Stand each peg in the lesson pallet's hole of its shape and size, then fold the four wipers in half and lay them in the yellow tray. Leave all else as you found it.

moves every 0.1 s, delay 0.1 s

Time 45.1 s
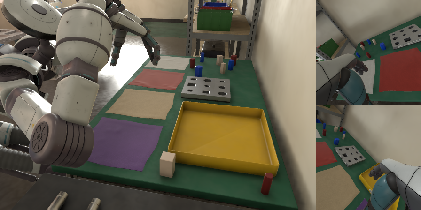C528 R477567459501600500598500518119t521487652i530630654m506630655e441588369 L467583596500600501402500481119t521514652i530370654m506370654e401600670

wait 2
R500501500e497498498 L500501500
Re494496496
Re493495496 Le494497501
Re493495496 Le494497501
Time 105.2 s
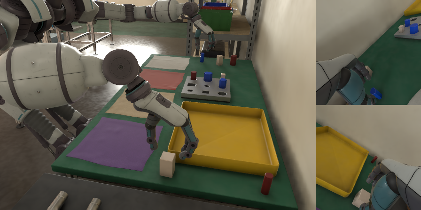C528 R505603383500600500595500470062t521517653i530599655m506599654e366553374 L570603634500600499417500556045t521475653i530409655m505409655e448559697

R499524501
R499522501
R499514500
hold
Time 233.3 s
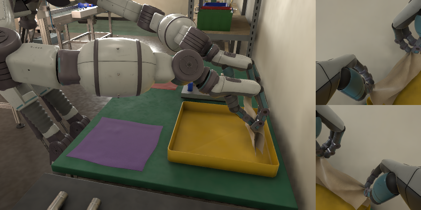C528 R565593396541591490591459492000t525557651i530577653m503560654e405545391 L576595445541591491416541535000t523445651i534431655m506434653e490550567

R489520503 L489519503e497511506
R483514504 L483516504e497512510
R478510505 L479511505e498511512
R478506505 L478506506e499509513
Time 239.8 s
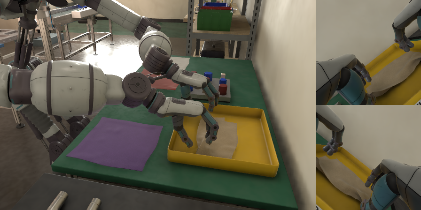C528 R530608404537592491592462491036t521527655i530583655m506583654e376547382 L541609453537592491415538536034t521470653i529416654m506417654e486564583

R498472500503500514500t500504499 L497472500504500514500e510478494
R495473501503499515500 L495472501504500515500e509479494
R492476502503499514500 L492476502503500514500e507484494
R492477502503500513500 L492477502503500513500e505485494
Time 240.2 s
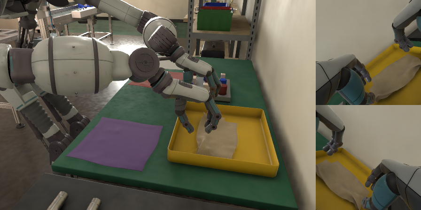C528 R528597405518598495598481491031t521532653i530583655m506583654e381537380 L539598454518598495409518537031t521468653i529416654m506417654e490556580

R492482503503500512500 L491482502503500511500e504488494
R494484502503500509500 L493485501502500509500
R495490501502500507500 L495490501502500507500
R497492501501500505500 L497492501502500505500
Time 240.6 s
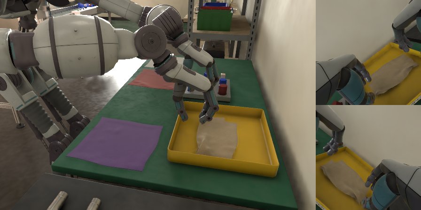C528 R524590406504600499599496490031t521532653i530583655m506583654e384534380 L535591454503600498407504537031t521468653i529416654m506417654e491552578

R499495500 L498495500501500503500
R499499500
hold
L500500500
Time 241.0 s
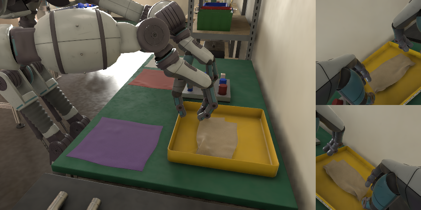C528 R523589406501600500600499491031t521532653i530583655m506583654e385533380 L534589455500600500407500537031t521468653i529416654m506417654e492551578

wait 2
L503502500499500499500
L507504500499500498500
L511506500499500496500
L515507500499500495500
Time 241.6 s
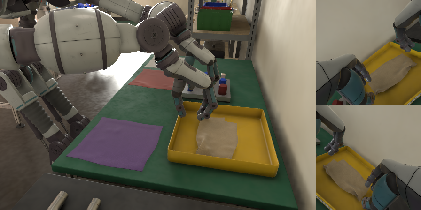C528 R523589406501600500600499491031t521532653i530583655m506583654e385533380 L536590455503600499407503537031t521468653i529416654m506417654e491552578

L519510500499500494500
L523511499498500493500
L525513499498500491500e499503503
L527514500498500490500e499503503
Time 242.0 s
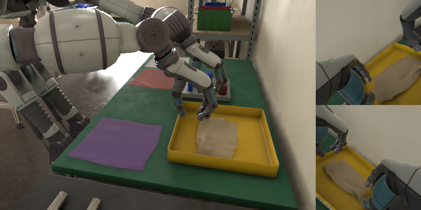C528 R523589406501600500600499490031t521532653i530583655m506583654e385533380 L546595454512599497408513537031t521468653i529416654m506417654e491553578

L527514500497500490500e498505503
R500500500 L527516500497500491500e497507502
L525519500497500491500
L522521499497500491500
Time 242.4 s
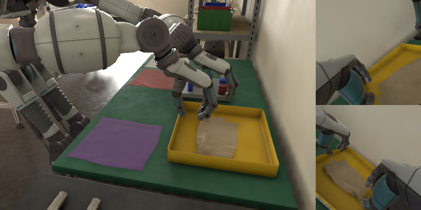C528 R523589406501600500600499490031t521532653i530583655m506583654e385533380 L558601454525597494410526536031t521468653i529416654m506417654e490555579

L518523499498500492500
L514524500499500494500
L508523500
L505519500499500498500e497506498
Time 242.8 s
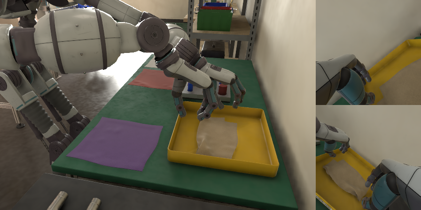C528 R523589406501600500600499490031t521532653i530583655m506583654e385533380 L564611454532594492413533536031t521468653i529416654m506417654e487560577

L503514500
L502511500
hold
hold
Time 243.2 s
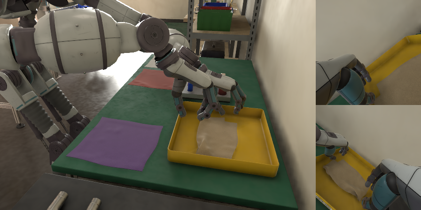C528 R523589406501600500600499491031t521532653i530583655m506583654e385533380 L565615453533594492413534536031t521468653i529416654m506417654e487562576

L500500500
hold
L500501500
L501503500
L501506499
L501508499
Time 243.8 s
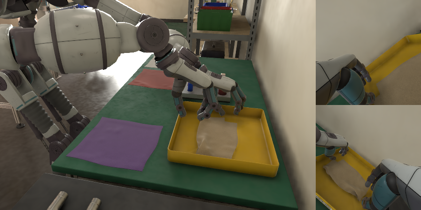C528 R523589406501600500600499491031t521532653i530583655m506583654e385533380 L565616453533594492413534536031t521468653i529416654m506417654e486562576

L500507500
L500504500
L500502500
L501501499
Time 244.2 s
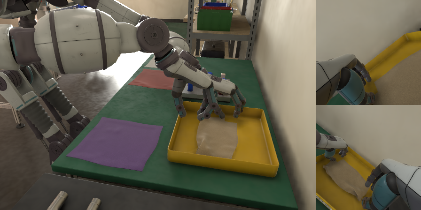C528 R523589406501600500600499491031t521532653i530583655m506583654e385533380 L565618453533594492413534536031t521468653i529416654m506417654e486563576

L503501499
L505501498
L506501497
L506501497
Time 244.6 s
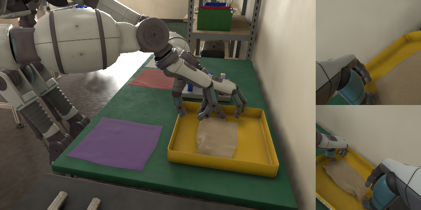C528 R523589406501600500600499490031t521532653i530583655m506583654e385533380 L567618453533594492413534536030t521467653i529416654m506417654e485563574

L507501497t500500501
L508501497
L508501497
L508501497
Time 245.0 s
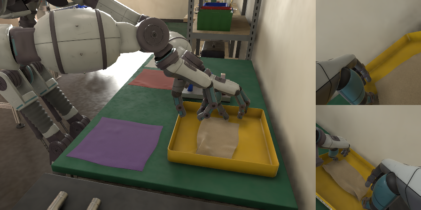C528 R523589406501600500600499490031t521532653i530583655m506583654e385533380 L570618451533594492413534536030t521467653i529416654m506417654e485562571

L508501496
L508501496e501495493
L507501497
L507501498
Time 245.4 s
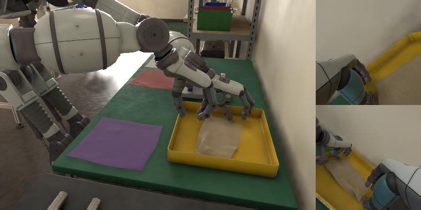C528 R523589406501600500600499490031t521532653i530583655m506583654e385533380 L573618450533594492413534536030t521467654i529416654m506417654e486560568

L507501497t501501500
L506501498
L504501498t501502500
hold
